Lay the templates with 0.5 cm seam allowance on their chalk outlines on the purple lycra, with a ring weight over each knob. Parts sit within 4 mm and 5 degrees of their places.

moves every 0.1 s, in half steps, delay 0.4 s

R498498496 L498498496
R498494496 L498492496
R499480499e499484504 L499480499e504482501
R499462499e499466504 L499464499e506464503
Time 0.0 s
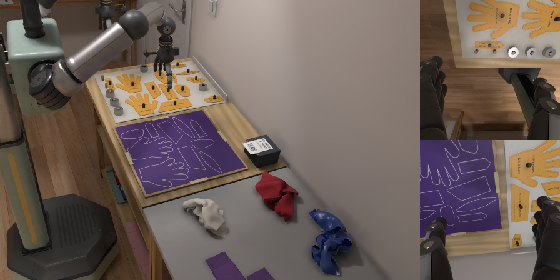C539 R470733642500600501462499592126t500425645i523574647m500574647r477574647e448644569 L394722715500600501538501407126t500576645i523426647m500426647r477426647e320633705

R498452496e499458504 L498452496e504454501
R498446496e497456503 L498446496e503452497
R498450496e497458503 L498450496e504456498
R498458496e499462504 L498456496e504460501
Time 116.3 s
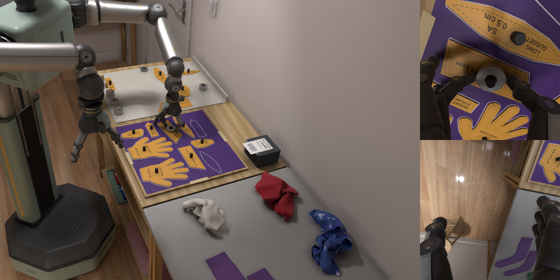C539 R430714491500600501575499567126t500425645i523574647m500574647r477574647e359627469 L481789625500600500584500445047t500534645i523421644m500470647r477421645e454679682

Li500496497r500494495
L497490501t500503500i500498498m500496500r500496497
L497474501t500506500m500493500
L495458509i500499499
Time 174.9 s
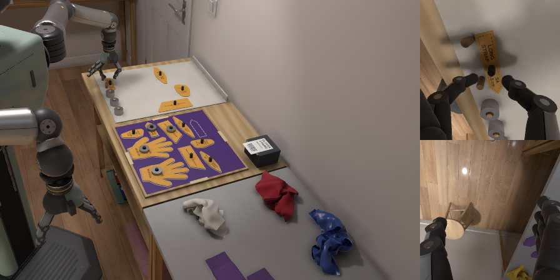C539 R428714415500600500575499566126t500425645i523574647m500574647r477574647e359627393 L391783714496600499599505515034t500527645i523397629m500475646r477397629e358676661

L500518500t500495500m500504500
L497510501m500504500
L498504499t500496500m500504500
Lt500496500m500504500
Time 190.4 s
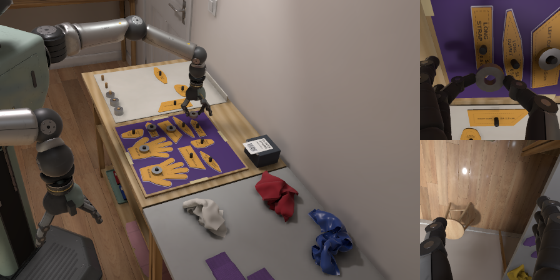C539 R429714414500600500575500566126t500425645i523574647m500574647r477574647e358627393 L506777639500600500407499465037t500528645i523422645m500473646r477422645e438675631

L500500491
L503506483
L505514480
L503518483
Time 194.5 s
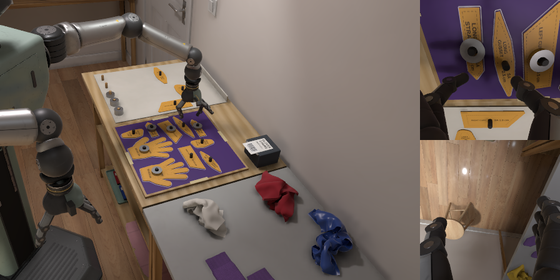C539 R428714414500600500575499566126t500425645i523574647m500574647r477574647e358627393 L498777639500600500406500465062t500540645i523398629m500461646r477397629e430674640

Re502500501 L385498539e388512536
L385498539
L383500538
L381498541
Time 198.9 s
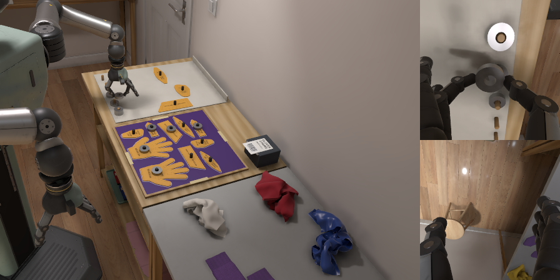C539 R428714414501600500575499566126t500425645i523574647m500574647r477574647e359627393 L415777665500600500407500465037t500528645i523414642m500473646r477421645e349674659

L605496439i500499499
L606498438i500501500
L608498439501502498500i500503501
L605496439
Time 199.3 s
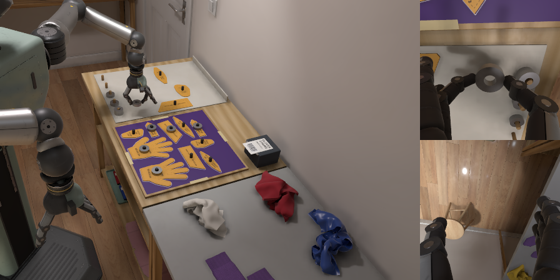C539 R429714415500600500575500566126t500425645i523574647m500574647r477574647e358628393 L439777652500600500406500465037t500528645i523415642m500473646r477423645e374674662

L605496439i500504502e611500452
L605498439i500504502e613496442
Re503498502 L605496439e610494431
L606496438e603498422
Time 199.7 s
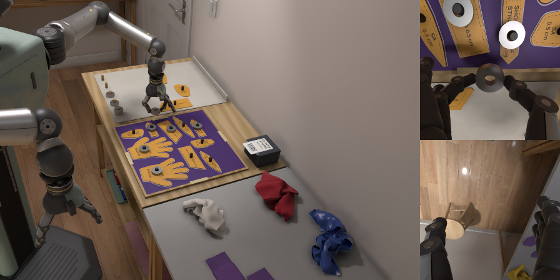C539 R429714414500600500575500566126t500425645i523574647m500574647r477574647e358628393 L463777639500600500406500465037t500528645i523417643m500473646r477423645e400675658

L605494439e601502414
L596496443
L582496452
L563496462
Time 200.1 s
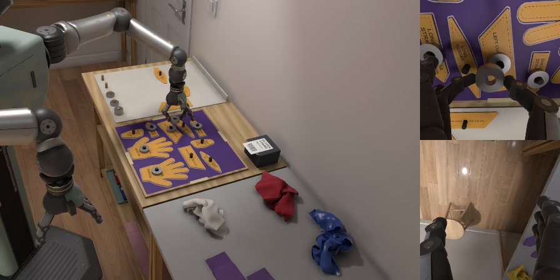C539 R428714415500600500575499566126t500425645i523574647m500574647r477574647e358627393 L487777626500600500406500465037t500528645i523421645m500473646r477423645e424674645

L542496473
L520496488
hold
hold
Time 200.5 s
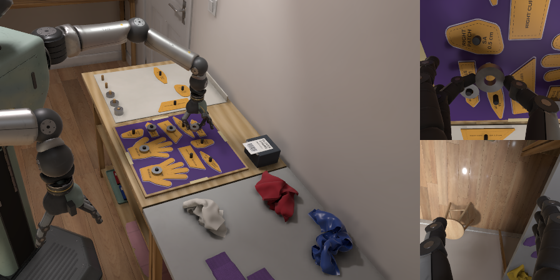C539 R429714414500600500575500566126t500425645i523574647m500574647r477574647e358627393 L509777614500600500406500465037t500528645i523422645m500473646r477423645e442675626

hold
L500502491
L505508482
L505514480
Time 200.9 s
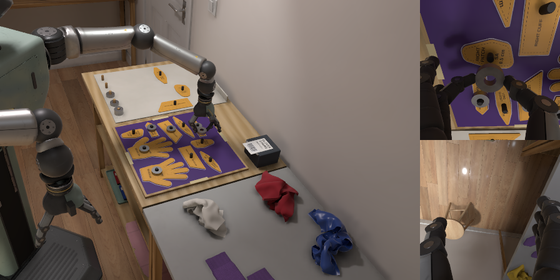C539 R428714414500600500575499566126t500425645i523574647m500574647r477574647e358627393 L515777610500600500406500465037t500528645i523422645m500473646r477423645e447677619

L504518481
L501522489
L499524497
L497526498
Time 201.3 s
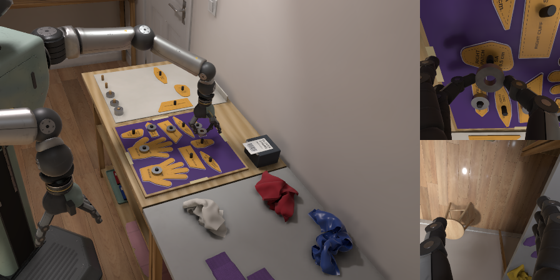C539 R428714415500600500575499566126t500425645i523574647m500574647r477574647e358627393 L516778609500600500406500465037t500528645i523422645m500473646r477423645e448677617

L497526498
L498520499
L497512501
L497504498
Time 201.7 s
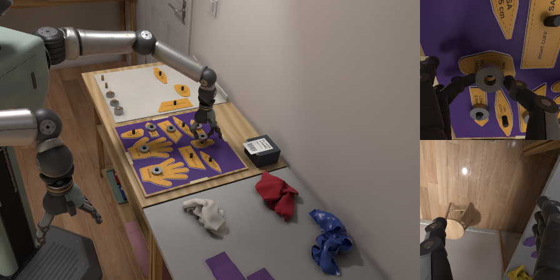C539 R428714414500600500575499566126t500425645i523574647m500574647r477574647e358627393 L517783606500600500406500465037t500528645i523422645m500473646r477423645e449681614

hold
hold
hold
Lt500494499m500510498
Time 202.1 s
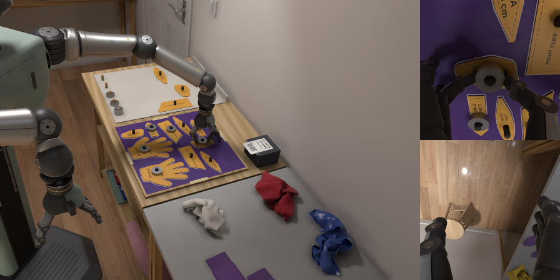C539 R428714414500600500575499566126t500425645i523574647m500574647r477574647e358627393 L517789606500600500406500465037t500528645i523422645m500473646r477423645e450684612

Lt500501500m500501500
Lm500499500
hold
Lt500501500
Li500498499m500499500r500498499
Lt500504500i500496498m500497500r500495498
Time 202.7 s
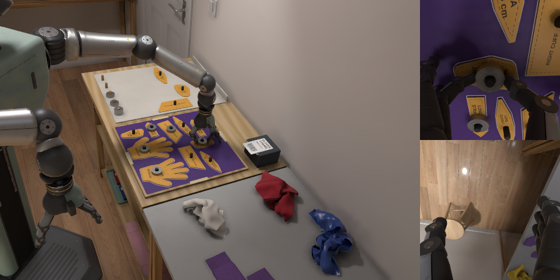C539 R428714414500600500575499566126t500425645i523574647m500574647r477574647e358627393 L517789606500600500406501465039t500529645i523422645m500473646r477423645e450684612

Li500496498
Li500491495r500491496
Li500486492r500486492
Li500487491m500499500r500484490
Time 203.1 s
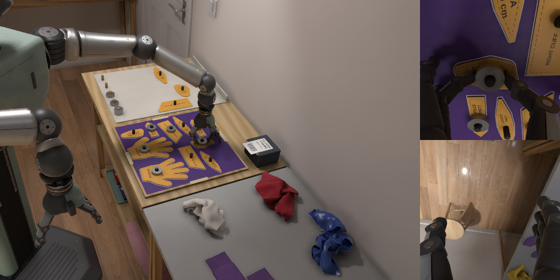C539 R428714414500600500575499566126t500425645i523574647m500574647r477574647e358627393 L517789606500600500406501465042t500530645i523422645m500471646r477423645e450684612

Li500488491r500488492
Li500491493r500492493
Li500493495r500495496
Li500496497
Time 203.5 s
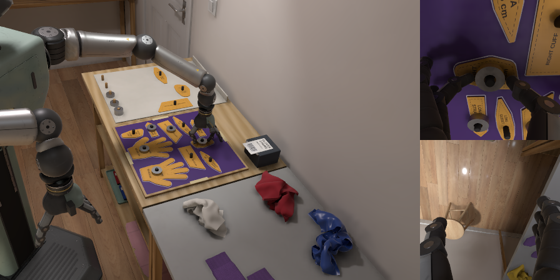C539 R428714414500600500575499566126t500425645i523574647m500574647r477574647e358627393 L517789606500600500406501465047t500533645i523412640m500469646r477412640e450684612

L497488501t500504500m500496500r500496496
L497472501t500507500m500493500r500498498
L490458506e498470515
L476450514r500497497e485462535
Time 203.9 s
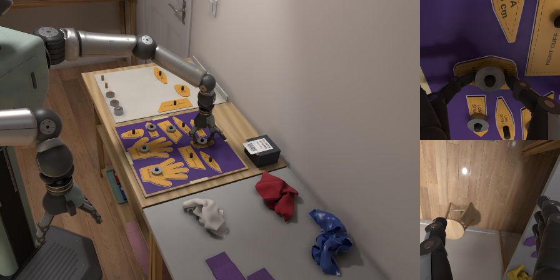C539 R428714414500600500575499566126t500425645i523574647m500574647r477574647e358627393 L517789606500600500406501465048t500534645i523399630m500468646r477401632e450684612

L450454532
L420468554
L402480569499502502500
L393490573
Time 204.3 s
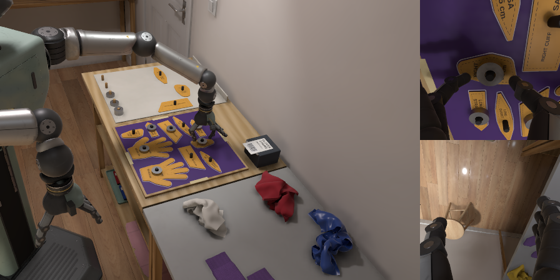C539 R429714414500600500575499566126t500425645i523574647m500574647r477574647e358627393 L517784606501600500406501465058t500538645i523397629m500463646r477400631e449680615

L394496571499502502500
L394498571500504500500
L394498571
L392498570499502502500
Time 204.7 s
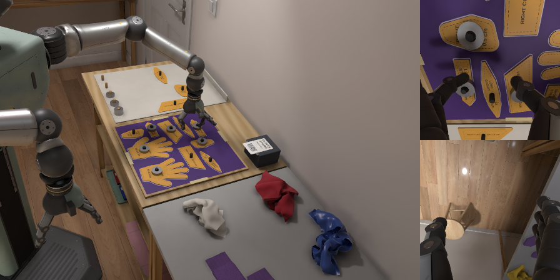C539 R428714414500600500575499566126t500425645i523574647m500574647r477574647e358627393 L501777617500600501406501466061t500540645i523397629m500461646r477400631e436675634

L391498572499502502500
L394498571500504500500e391506535
L394498571e392512529
L395498570500502500500
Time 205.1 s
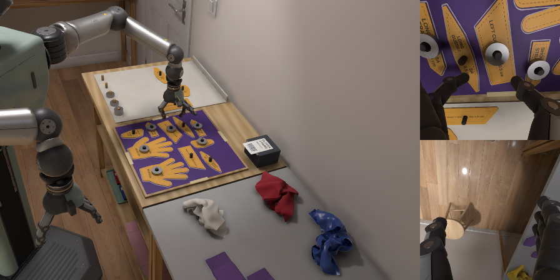C539 R428714415500600500575499566126t500425645i523574647m500574647r477574647e358627393 L478777633501600500405501468061t500540645i523397629m500461646r477400631e413675652

L394498571499504502500
L393498573
L394498571500502500500e404496499
L394496571500502500500e404498492
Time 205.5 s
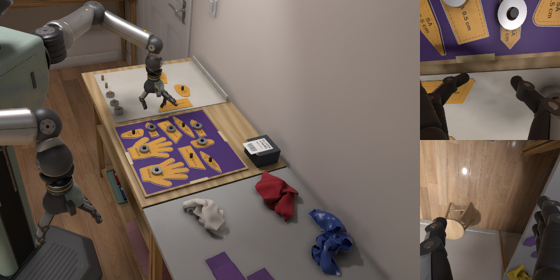C539 R428714415500600500575499566126t500425645i523574647m500574647r477574647e358627393 L454777649501600500405501470061t500540645i523397629m500461646r477400631e388676661

L394498571500504500500
L394498571
L398502567502502501500
L409510561e449494485
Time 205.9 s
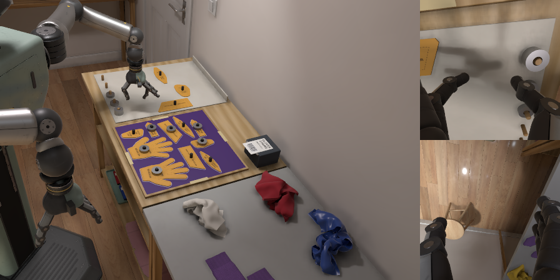C539 R428714414500600500575499566126t500425645i523574647m500574647r477574647e358627393 L431777665500600499404500472061t500540645i523397629m500461646r477400631e365675662

L427520549
L453528531
L475522516
L491510504
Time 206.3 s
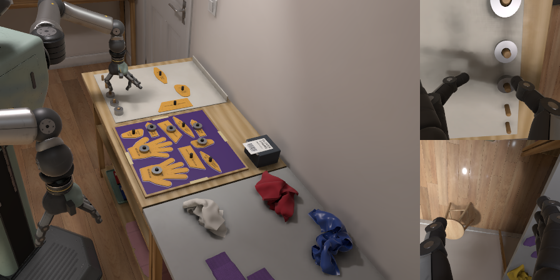C539 R428714415500600500575499566126t500425645i523574647m500574647r477574647e358627393 L408777681500600500403500474061t500540645i523397629m500461646r477400631e347671659

hold
hold
L498498499
L498506499t500496500m500503500r500498498
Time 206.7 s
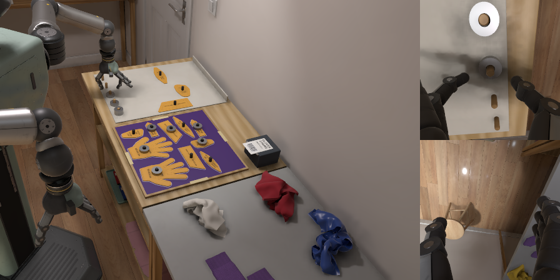C539 R428714415500600500575499566126t500425645i523574647m500574647r477574647e358628393 L397782689500600500403499474061t500540645i523397629m500461646r477400631e343672657

L501520498501502498500t500495500m500505500
L501530498t500495500
L498532499t500495500m500505500
L498528499t500495500m500505500
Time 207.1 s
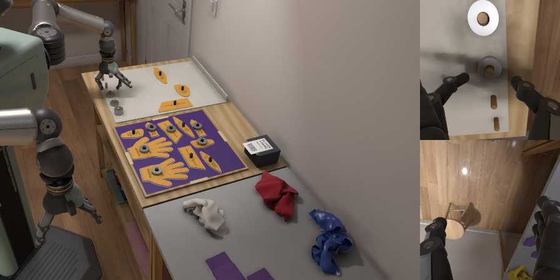C539 R428714414500600500575499566126t500425645i523574647m500574647r477574647e358628393 L397783689499600500403499474061t500540645i523397629m500461646r477400631e342672657

L498518499t500495500m500505500
L498508499t500495500m500505500
L497502498t500495500m500505500
Lt500495500m500505500
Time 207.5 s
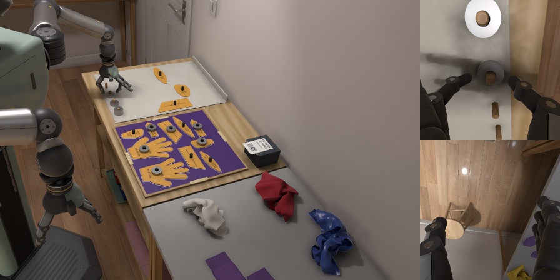C539 R428714415500600500575499566126t500425645i523574647m500574647r477574647e358628393 L397789688500600500403500475052t500536645i523397629m500466646r477400632e344675658

Lt500499500m500505500
Lt500497499m500504499
Lt500492498i500503502m500512497r500500499
Lt500487496i500506505m500518494r500503503
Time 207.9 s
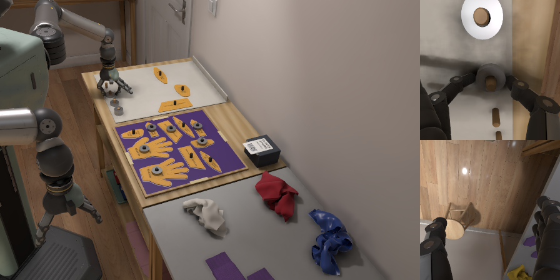C539 R428714415500600500575499566126t500425645i523574647m500574647r477574647e358628393 L397792689500600500403500475041t500530645i523397629m500472646r477400632e345677658

Li500506505m500519494r500506504
Lt500486497i500506505m500520494r500506504
Li500506505r500506504
Li500507505r500507504
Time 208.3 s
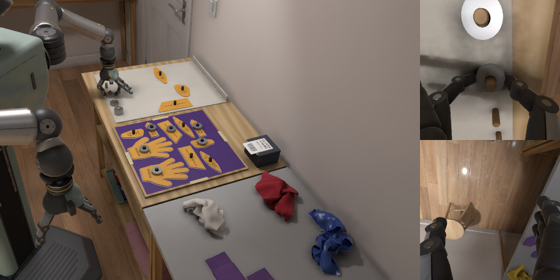C539 R428714415500600500575499566126t500425645i523574647m500574647r477574647e358628393 L397792688500600500403500475038t500529645i523398630m500474647r477401632e345677658

L498488499i500507505r500507504
L498472499t500487496i500504503r500507504
L497462498i500503502r500507504
L497456498i500501500r500507503e486488497
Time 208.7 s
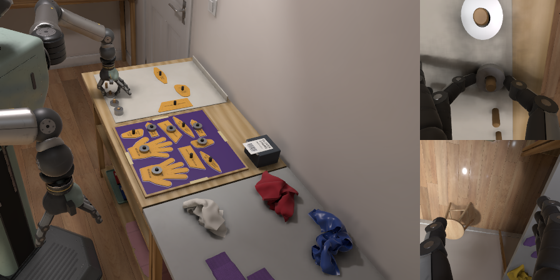C539 R428714415500600500575500566126t500425645i523574647m500574647r477574647e358628393 L397792688500600500403500475036t500528645i523405636m500474646r477408638e345677658

L504454493e489486496
L516454484i500501501r500503501
L537462466i500505503
L563476444i500504502
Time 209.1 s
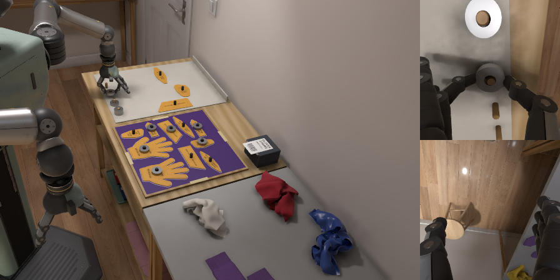C539 R428714415500600500575500566126t500425645i523574647m500574647r477574647e358628393 L397787688500600500403500475036t500528645i523411640m500474647r477417643e344674658

L581488428i500499499
L589494422e559518517
L591498418e571520517
L593498419e577514513
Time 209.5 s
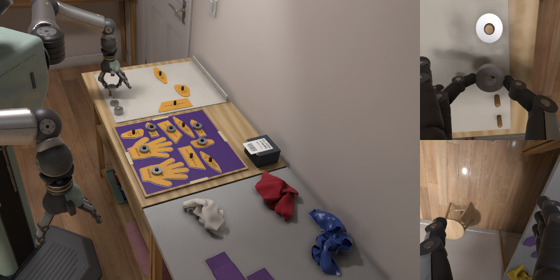C539 R428714415500600500575499566126t500425645i523574647m500574647r477574647e358627393 L401778685500600500403500475036t500527645i523413641m500474647r477422645e343671657

L590498420e590510511
L590498420e593508506
L590496420e603508500
L588496421e607504493
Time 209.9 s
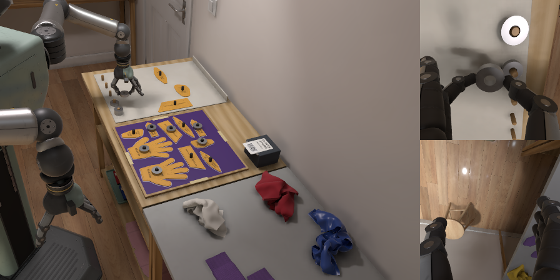C539 R429714415500600500575500566126t500425645i523574647m500574647r477574647e358627393 L421777668500600500403500475036t500527645i523417643m500474647r477422645e355674661

L591496418e613500485
L590498420e611498477
L590496420
L590496422
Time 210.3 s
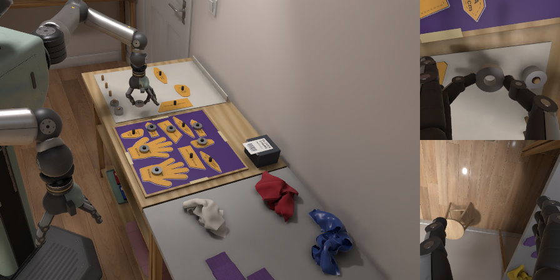C539 R428714415500600500575500566126t500425645i523574647m500574647r477574647e358627393 L442777651500600500403500475036t500527645i523416643m500474647r477422645e376676662

L590496420
L590496420
L590496420
L590498420
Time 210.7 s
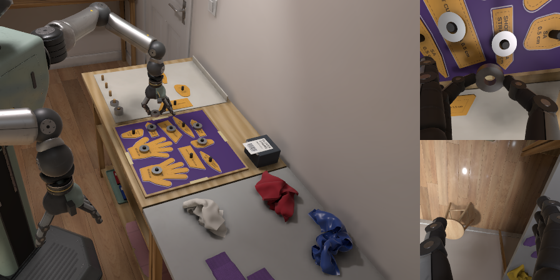C539 R429714415500600500575500566126t500425645i523574647m500574647r477574647e358627393 L463777633500600500403500475036t500527645i523416643m500474647r477422645e400675657

L590498420e597496417
L590496420
L590494420
L587496422
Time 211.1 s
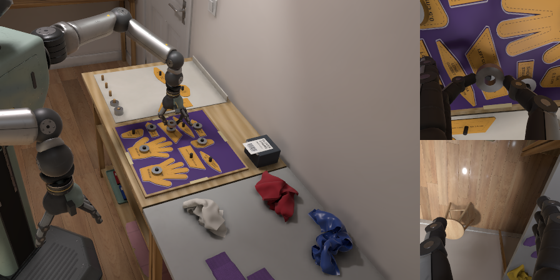C539 R429714415500600500575500566126t500425645i523574647m500574647r477574647e358627393 L484777616500600500403500475036t500527645i523416643m500474647r477422645e424674645

L585496426
L577496431
L563496444
L546498459
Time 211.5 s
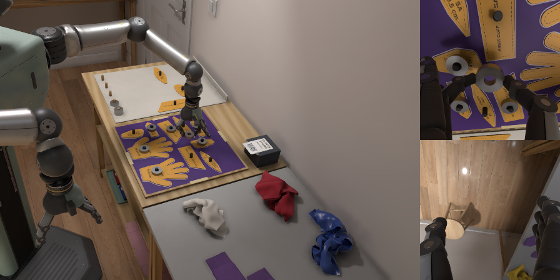C539 R429714414500600500575500566126t500425645i523574647m500574647r477574647e358627393 L504777598500600500403500475036t500527645i523416643m500474647r477422645e443674626

L527496476
L509496491
hold
hold
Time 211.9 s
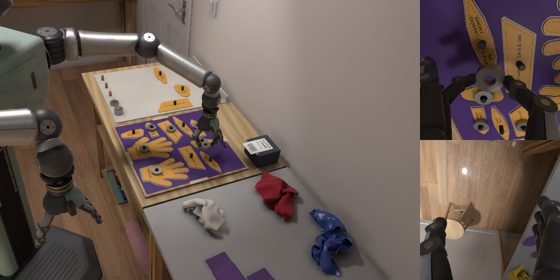C539 R429714414500600500575499566126t500425645i523574647m500574647r477574647e358627393 L522777584500600500403500475036t500527645i523416643m500474647r477422645e455678601

hold
hold
L499502490
L501506482
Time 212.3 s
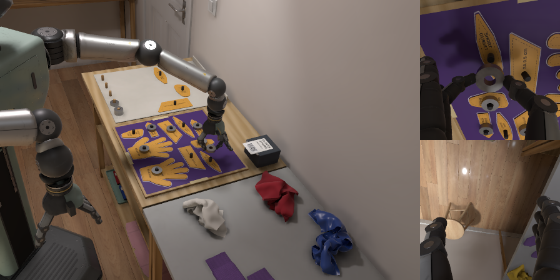C539 R428714414500600500575499566126t500425645i523574647m500574647r477574647e358627393 L526776580500600500403500475036t500527645i523416643m500474647r477422645e457679593

L500514479
L501520482
L499522490e503518465
L496524495e501518473
